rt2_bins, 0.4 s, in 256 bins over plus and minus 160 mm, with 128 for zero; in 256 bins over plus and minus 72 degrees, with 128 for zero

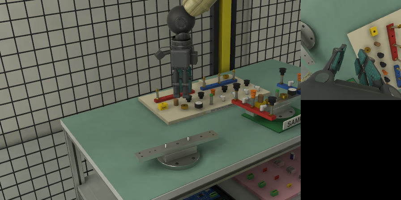R 827 -3 121, 1 0 -100, 32 -95 0, 36. Base. Camera 299 936 570, 53 -75 -41, -83 -55 -7

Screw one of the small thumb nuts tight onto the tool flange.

0 150 81 111 129 129 108 173 128 128 128
